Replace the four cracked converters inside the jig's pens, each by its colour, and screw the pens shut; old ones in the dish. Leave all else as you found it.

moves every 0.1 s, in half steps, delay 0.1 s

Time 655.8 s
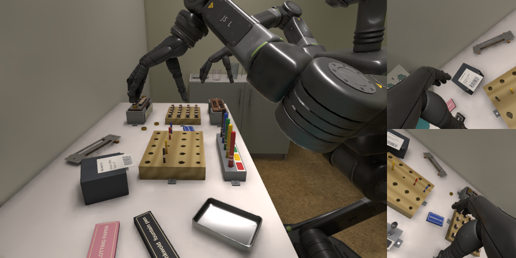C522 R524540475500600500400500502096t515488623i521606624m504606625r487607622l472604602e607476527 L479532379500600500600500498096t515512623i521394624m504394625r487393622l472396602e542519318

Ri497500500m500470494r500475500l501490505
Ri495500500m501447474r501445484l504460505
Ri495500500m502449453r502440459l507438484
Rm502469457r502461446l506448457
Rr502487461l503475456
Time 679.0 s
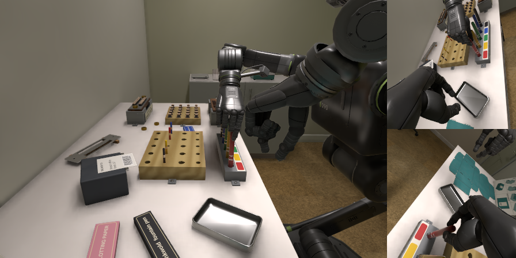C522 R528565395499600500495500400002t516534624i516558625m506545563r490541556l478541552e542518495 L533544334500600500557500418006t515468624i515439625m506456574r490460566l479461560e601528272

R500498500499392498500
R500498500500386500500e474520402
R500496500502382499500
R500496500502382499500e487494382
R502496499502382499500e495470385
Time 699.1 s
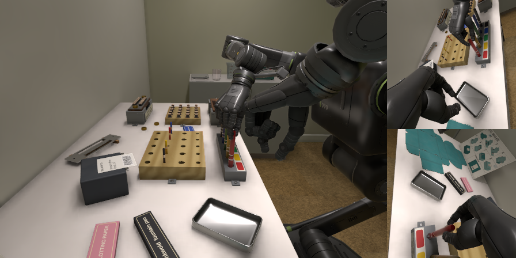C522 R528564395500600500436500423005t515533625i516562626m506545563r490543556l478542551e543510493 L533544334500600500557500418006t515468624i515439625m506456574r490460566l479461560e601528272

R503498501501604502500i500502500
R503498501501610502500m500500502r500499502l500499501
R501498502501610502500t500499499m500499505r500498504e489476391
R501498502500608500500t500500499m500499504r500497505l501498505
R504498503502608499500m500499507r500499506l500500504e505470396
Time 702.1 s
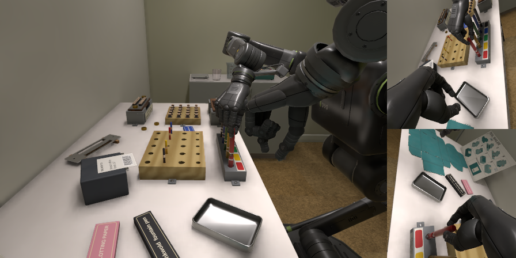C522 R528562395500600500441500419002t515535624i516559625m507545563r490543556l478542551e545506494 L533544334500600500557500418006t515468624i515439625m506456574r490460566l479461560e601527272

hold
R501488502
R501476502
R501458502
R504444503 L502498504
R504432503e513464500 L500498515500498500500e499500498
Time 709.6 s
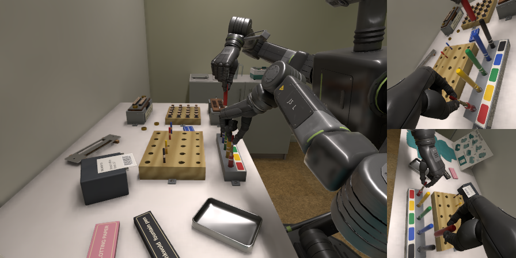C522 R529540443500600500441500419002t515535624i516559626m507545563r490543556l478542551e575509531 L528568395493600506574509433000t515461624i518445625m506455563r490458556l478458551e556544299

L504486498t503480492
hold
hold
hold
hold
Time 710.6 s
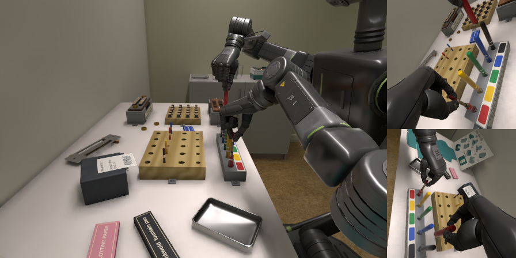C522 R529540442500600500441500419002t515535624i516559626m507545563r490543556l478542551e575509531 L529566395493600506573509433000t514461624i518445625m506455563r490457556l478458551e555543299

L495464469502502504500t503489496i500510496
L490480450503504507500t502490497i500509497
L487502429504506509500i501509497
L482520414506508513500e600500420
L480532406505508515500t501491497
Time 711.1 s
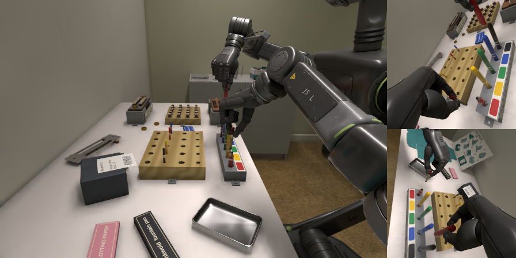C522 R529540443500600500441500419002t515535624i516559626m507545563r490543556l478542551e575509531 L526559385489599508571514431000t517461624i516444626m506455563r490457556l478458551e564540290

L479536402505508515500t500492497i501508497
L477536403505508515500t500493498i501507498m500500501r500500501l500500501
L478536405505508515500t500494498i501506498m500501502
L479534408505508515500t500493498i501507498r500500502
L480534410505506515500t500496499i501505499m500501502r500501502l501501501
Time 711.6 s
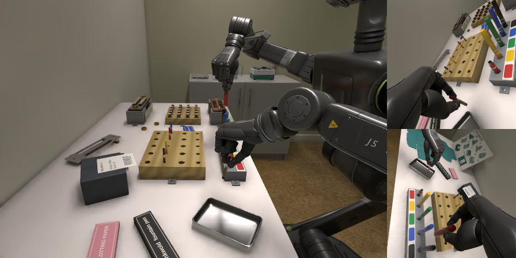C522 R529540442500600500441500419002t515535624i516559626m507545563r490543556l478542551e575510531 L520568361477596514563526427000t517462624i516444626m507455564r490457556l478458551e593537274

L484526428503506512500m500500502l501501502
L487518449502504510500i501505498m500500502r500501502l501501502
L492508473m500500502
hold
L502498499
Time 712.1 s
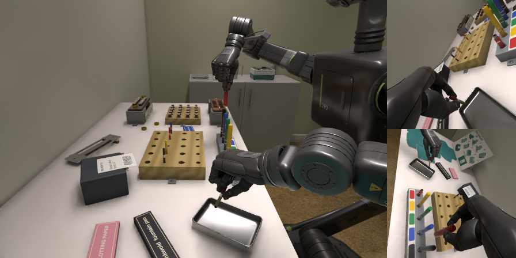C522 R529540442500600500441500419002t515535624i516559626m507545563r490543556l478542551e575510531 L515575344468593518558534426000t517462625i516444626m507456567r490459559l479459554e605531271

L503498501
hold
hold
L501504502t499494498l500500501
L501510502
L501520502
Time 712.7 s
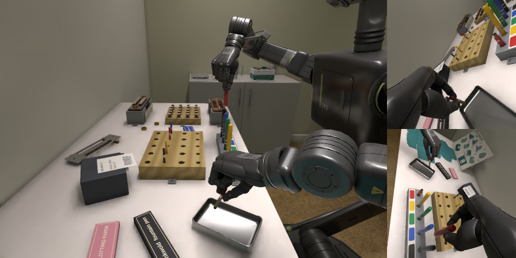C522 R529540442500600500441500419002t515535624i516559626m507545563r490543556l478542551e575510531 L515575344468593518557534426000t517462625i516444625m507456567r490459559l479459554e606531271

L503528501i501506498
L503532501
L501530502t501494498l500500499
L501524502m500500499
L503516501t501495499i500505499
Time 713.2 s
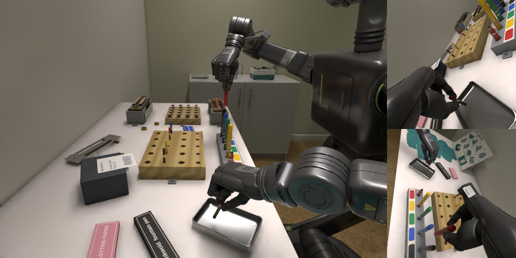C522 R529540442500600500441500419002t515535624i516559626m507545563r490543556l478542551e575510531 L515582344468593518557534426000t515462624i516444625m507456567r490459560l478459554e605533271

L503506501t500499500i500502500m500500499l500500501
Lt500501500i500499500m500500501l500500501
Lt500501500m500500501
Lt500502500i500498500
Lt500502500i500497500
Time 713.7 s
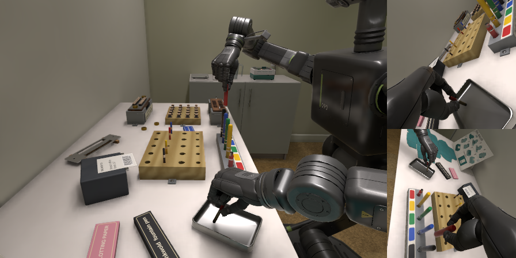C522 R529540442500600500441500419002t515535624i516559626m507545563r490543556l478542551e575510531 L515585344468593518557534426000t515463625i516443626m507456567r490459560l478459555e604533271

Lt500504500i499496500
Lm500500502r500500502l500500501
Lm500501504r500501504l500500502
Lm500501505r500501505
Lr500501503l500500502
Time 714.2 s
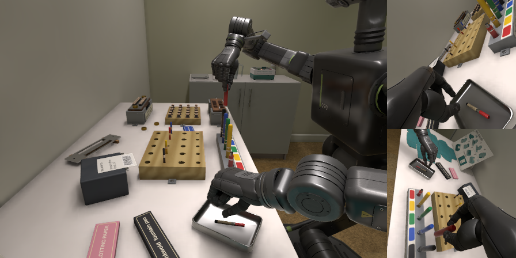C522 R529540442500600500441500419002t515535624i516559626m507545563r490543556l478542551e575510531 L515585344468593518557534426005t515467625i515439626m507456569r490459561l478460556e604533271

Lr500500503l501501503
Lm500500502
Ll501501502
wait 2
L503496501
L504488500
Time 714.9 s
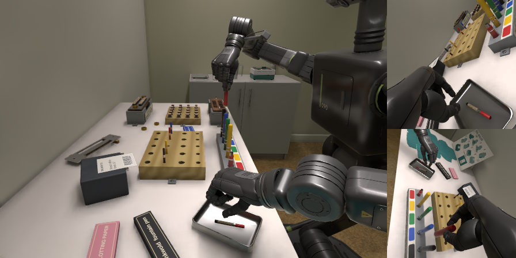C522 R529540442500600500441500419002t515535624i516559626m507545563r490543556l478542551e575510531 L515585344468593518557534426005t515468625i515438626m507457574r490460566l479461559e604533271

L506476499
L507456501
L507436506500502500500
L499422521
L489422538499500498500
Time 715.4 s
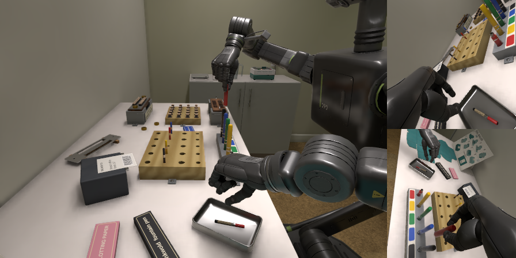C522 R529540442500600500441500419002t515535624i516559626m507545563r490543556l478542551e575510531 L516575344468593518557534425005t515468625i515439626m507457574r490460566l479461560e606531271

L477442564498498496500e432528514
Rt502510497 L466464584497496495500e404538525
L461484600498496492500
L459494605498494490500
L458498608496494491500
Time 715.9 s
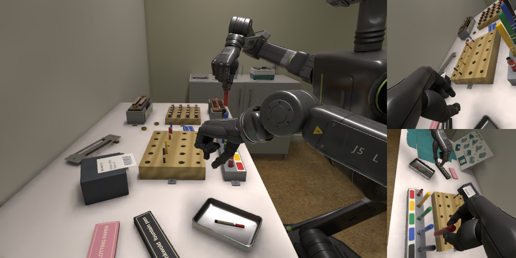C522 R529540442500600500441500419002t515535624i516559626m507545563r490543556l478542551e575510531 L509565363473595516560530426005t515468625i515439626m507457574r490460566l479461560e588538276

L457496606497494493500
L459496605497496493500
L459496605497496493500
L458496608497494493500e409500598
L458498608498494492500e419494602
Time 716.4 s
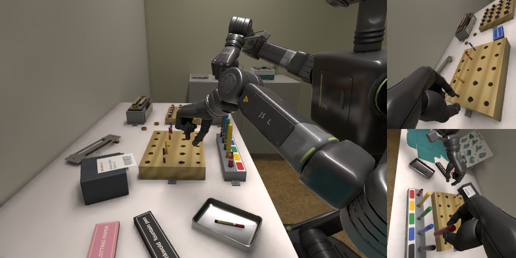C522 R529540442500600500441500419002t515535624i516559626m507545563r490543556l478542551e575510531 L497564390480597512566522428005t515468625i515439626m507457574r490460566l479461560e558545297

L457496606498496492500
L458498604497496493500
L458498604497496493500
L459498605497494493500
R502498499 L459498601498494492500
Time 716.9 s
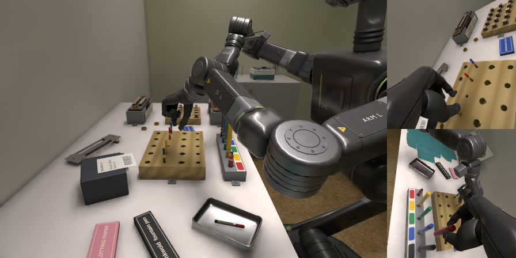C522 R529540443500600500441500419002t515535624i516559626m507545563r490543556l478542551e575510531 L486564418488599508570515430005t515468625i515439626m507457574r490460566l479461560e540543324

L463504592498496492500
L470518569
L481530544499498498500e497500550
L491532518
L497522504
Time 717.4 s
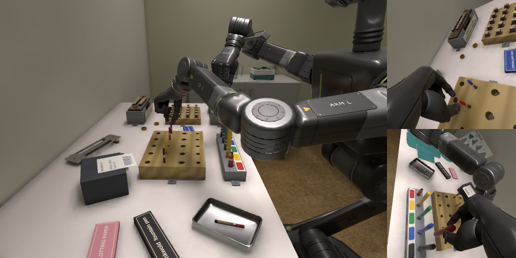C522 R529540443500600500441500419002t515535624i516559626m507545563r490543556l478542551e575510531 L478569437493600506573509432005t515468625i515438626m507457574r490460566l479461560e535540348

L501514497
hold
hold
hold
L503502496
L503510496
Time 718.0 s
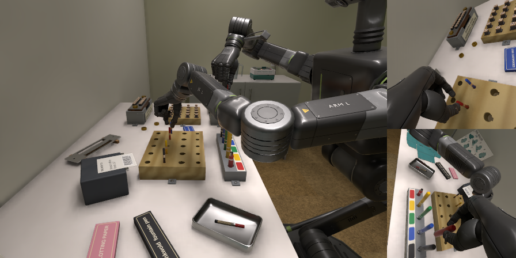C522 R529540443500600500441500419002t515535624i516559626m507545563r490543556l478542551e575510531 L478572437493600506573510432005t515468625i515439626m507457574r490460566l479461560e535542349

L501522497
L502528499
L502534499
L502534499
L501526497
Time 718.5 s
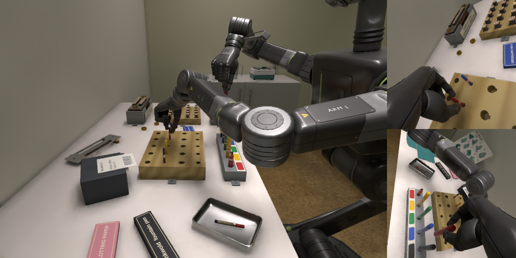C522 R529540443500600500441500419002t515535624i516559626m507545563r490543556l478542551e575510531 L478578437493600506573510432005t515468625i515439626m507457574r490460566l479461560e536545348

L501516497
hold
hold
hold
Lt500494500i501506500
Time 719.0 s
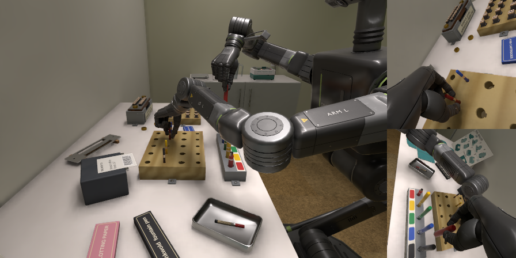C522 R529540443500600500441500419002t515535624i516559626m507545563r490543556l478542551e575510531 L478582437493600506573510432005t515468625i515439626m507457574r490460566l479461560e537548348

hold
Lt500494500i501506500
Rt500510497i502490497 Lt500494500i500506500
L501494497t500496499i500504499
L501490497t501492497i501508497m500500498r500500498l500500499
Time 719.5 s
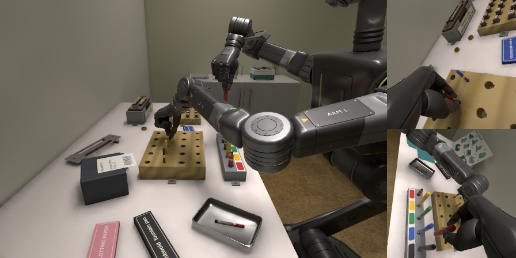C522 R529540443500600500441500419002t515535624i516559626m507545563r490543556l478542551e575510531 L478582437493600506573510432000t515463625i516443626m507457574r490460566l479461560e536547348

L501480497t501488495i502512495m500500497r500500497l500500497
L504468498t502488495i502512495m500500497l501500497
L504452498t501487495i502513495m500500497r500500497
L504438498t502487496m500500497r500500497l501499498
L510428493m500500497l500500498
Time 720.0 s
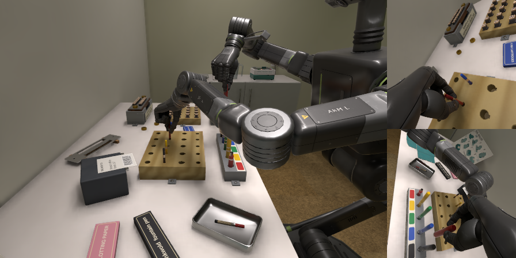C522 R529540443500600500441500419002t514535624i516559626m507545563r490543556l478542551e575510531 L478578437493600506573510432000t515462624i516445626m507457571r491460563l479461557e536545348

Rt502510497 L521426484m500500497r500500497l500500498e494462483
L538432467m500500497l500500498e497468461
L557446451m500500497r499500497l500499498e503480441
L571458440
L579462432m500500497r500499498l500499498
